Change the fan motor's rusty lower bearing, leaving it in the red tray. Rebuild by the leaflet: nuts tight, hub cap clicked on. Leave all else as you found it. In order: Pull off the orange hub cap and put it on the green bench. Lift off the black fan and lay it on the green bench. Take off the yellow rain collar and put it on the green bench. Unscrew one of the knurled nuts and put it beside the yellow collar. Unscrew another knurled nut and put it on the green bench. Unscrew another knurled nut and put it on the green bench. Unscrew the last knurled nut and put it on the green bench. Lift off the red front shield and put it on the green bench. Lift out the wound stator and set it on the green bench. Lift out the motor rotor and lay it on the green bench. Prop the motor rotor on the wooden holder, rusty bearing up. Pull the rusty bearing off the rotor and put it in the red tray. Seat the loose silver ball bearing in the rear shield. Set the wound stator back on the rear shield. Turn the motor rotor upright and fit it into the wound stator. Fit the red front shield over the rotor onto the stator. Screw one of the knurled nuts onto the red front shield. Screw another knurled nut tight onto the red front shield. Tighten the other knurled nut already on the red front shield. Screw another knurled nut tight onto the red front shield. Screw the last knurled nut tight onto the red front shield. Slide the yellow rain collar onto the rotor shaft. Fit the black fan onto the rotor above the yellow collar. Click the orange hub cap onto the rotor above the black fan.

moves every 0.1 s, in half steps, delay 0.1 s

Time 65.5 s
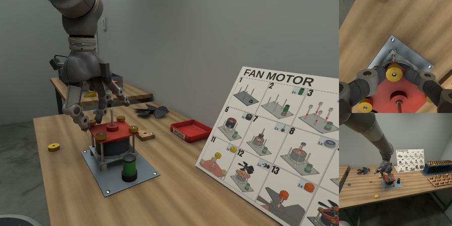C519 R450548370501600504534496594023t500475676i530625657m500522678r470625657e364428359

R500500502m500495500
Rm500495500
Rt500509497m500491496r500499501
Rt500524491i500497503m500471486r500495504
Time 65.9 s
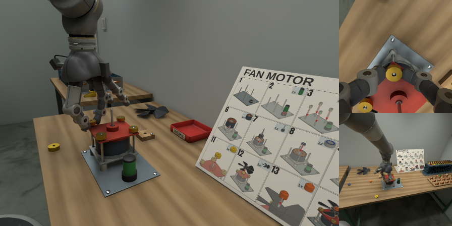C519 R450548370502600504533496594020t500474676i530625657m500517678r470625657e364428359

Rt500536483i500493506m500455471r500493506
Rt500538480i500491508m500451466r500493506
R500498502500496500500t500537480i500492506m500450466r500492506
R500498502500478500500i500492506r500492506
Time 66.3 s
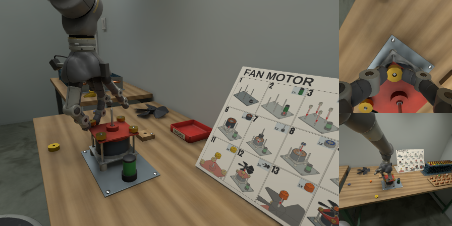C519 R450548370501600504531496595016t500478675i530613666m500517677r470615665e365428359

R500498502500458500500i500493505r500492506
R500498502500450500500r500492505
R498498502500452500500r500492505
R498498502500468500500
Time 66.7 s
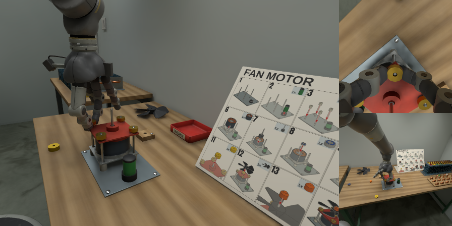C519 R449548370499600504500496600017t500477675i530606671m500517678r470606671e365429357

Rt500529486i500501499m500459476r500496502
Rt500510497m500485495r500501500
Rt500499500i500501499m500501500r500503498
Rt500498500m500503500
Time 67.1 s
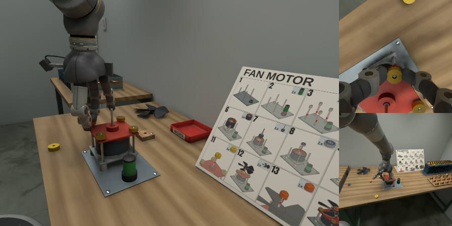C519 R449548370499600504497496600019t500476676i530603674m500518678r470606671e365429357

Rt500497500m500504500
hold
Rt500498499
hold
R506500500500502498500
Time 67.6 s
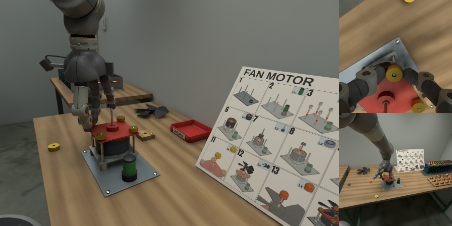C519 R450548370499600504496496600026t500472676i530601674m500522678r470607670e365429357

R522498497500520498500
R536498492500536500500t500502501i500507496m500503500r500509494
R526500474500526500500i500513491r500513491e515510487
R504500464500510500500t500501501i500520486r500514490
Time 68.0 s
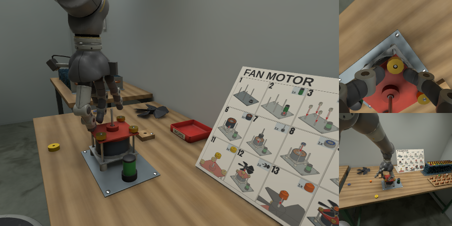C519 R456547368501600504514496599027t500473676i530605672m500523678r470614666e369431356

R475500484i500516488r500509492
R455500513r500505495
R439500516i500505496r500503497
R427500511i500505496
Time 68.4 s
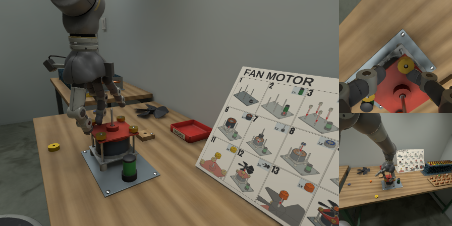C519 R450548367501600504515496599033t500473676i530617664m500530679r470622659e362427358

R468494532i500505496m500494499
R514494559i500505496
R540498535i500504496m500499500
R548500495i500503497
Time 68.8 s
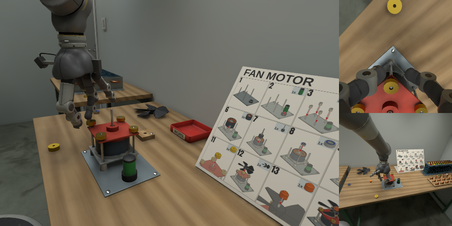C519 R445547375501600504515496599029t500472676i530622659m500524678r470624657e362427360

R567498486
R580500493t500506498
R534506472t500508498
R486504439t500503499
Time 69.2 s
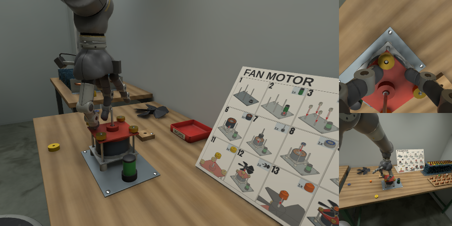C519 R458547372500600504515496599029t500472676i530624657m500524678r470624657e370431357

R461500460r500501500
R452500505
R439502518
R427502511
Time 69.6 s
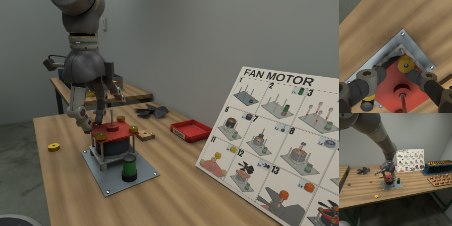C519 R450547367501600504515495599032t500474676i530624657m500529679r470625657e362427358

R468494530t500499500m500495498
R512496561m500498499r500502498
R539498538e534516492
R548498495
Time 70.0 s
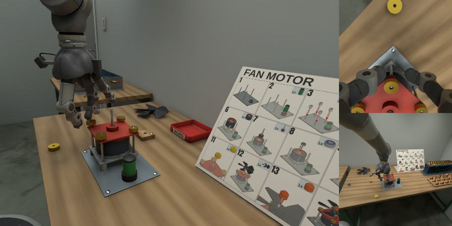C519 R446547375500600504515496599029t500471676i530624657m500524678r470623659e362427360

R569498483t500502500m500501500
R582500491t500506499
R534506470t500508499
R486504439t500504499
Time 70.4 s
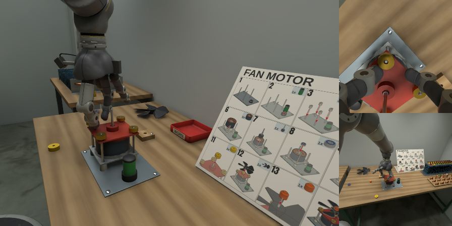C519 R458547370500600504515496599029t500473676i530624657m500525678r470623659e370432356

R459502463t500501500
R452500505
R439500518t500499500
R427502511m500495499
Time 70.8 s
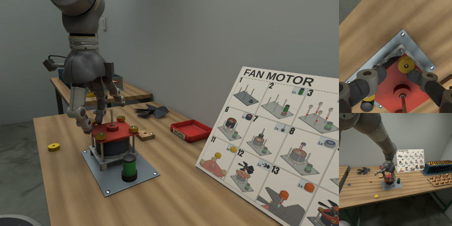C519 R450547367501600504515496599032t500474676i530624657m500529679r470623659e362427357

R466496532m500494499
R512494559m500498500
R541496537
R550498497
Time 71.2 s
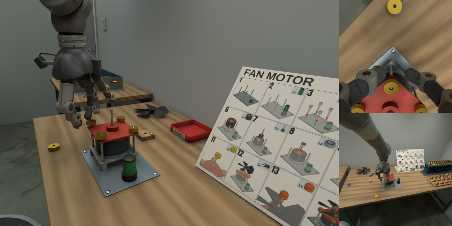C519 R445546375501600504515496599029t500473676i530624657m500524678r470623659e362427360

R569498485
R582500491t500506499
R534506470t500508498
R486504439t500503499
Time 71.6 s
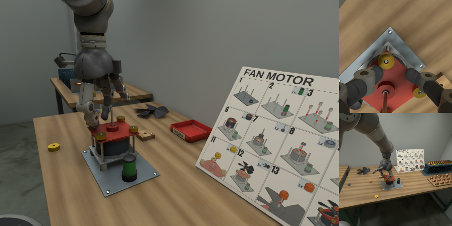C519 R457547370500600504515496599029t500473676i530624657m500524678r470623659e370431357

R459502463t500501500
R452502505
R439500516
R427500511
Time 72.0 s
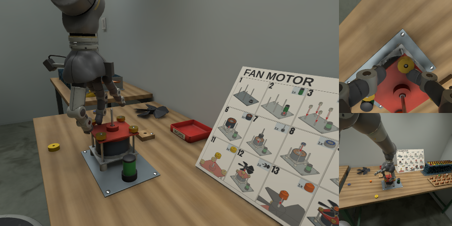C519 R450547367501600504515496599032t500474676i530624657m500529679r470623659e362427358

R468496532m500494499
R512496561e514504505
R539498538m500499500
R548498493
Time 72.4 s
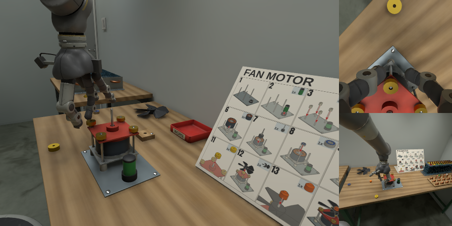C519 R446547375500600504515496599028t500472676i530624657m500524678r470623659e362427359

R569498483m500501500
R584500490
R536506472t500507498
R486502441t500503499
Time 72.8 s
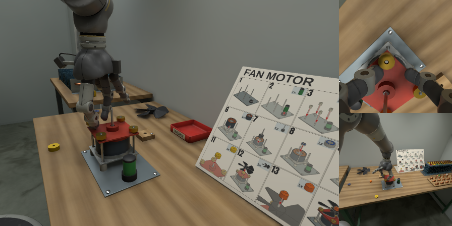C519 R458547372500600504515496599029t500472676i530624657m500524678r470623659e370432356

R459500463t500501500
R452502503
R439502516
R424502505m500495499
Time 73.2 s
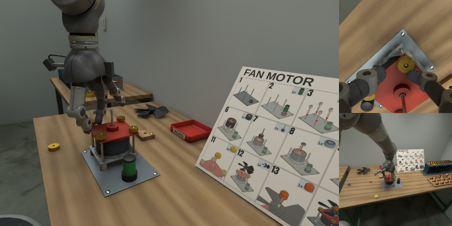C519 R447547367501600504515496599033t500474676i530624657m500530679r470623659e362427357

R454498497
hold
hold
Rm500501500
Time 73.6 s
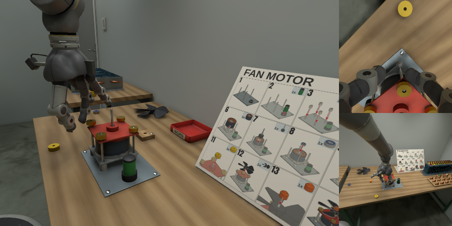C519 R442547367501600504515496599027t500474676i530624657m500524678r470623659e358425359

R500498506m500501500
R512496535
R526496560
R538498536
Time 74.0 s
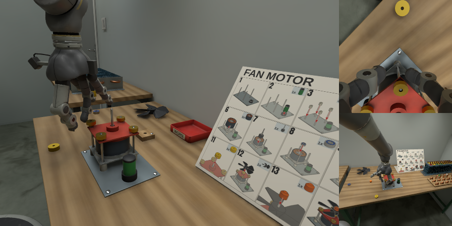C519 R443547372501600504515496599028t500474676i530624657m500525678r470623659e360426360

R548500495
R569498483m500499500
R583498489t500505498
R536504472t500508498
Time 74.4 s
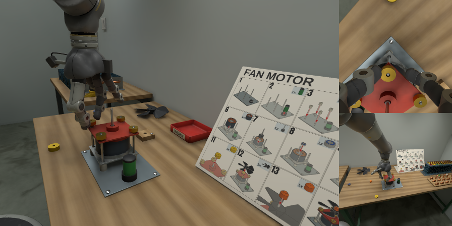C519 R455546372500600504515496599032t500469677i530624657m500525678r470623659e370431357

R486502441t500503499
R459500461t500501500
R452500503e460480503
R439500516
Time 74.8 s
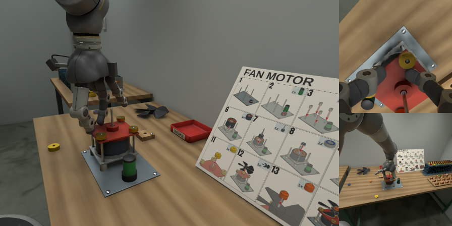C519 R453547365501600504515495599029t500474676i530624657m500526679r470623659e365429356

R427502511
R466496532m500494498
R512496559m500498499
R540498535
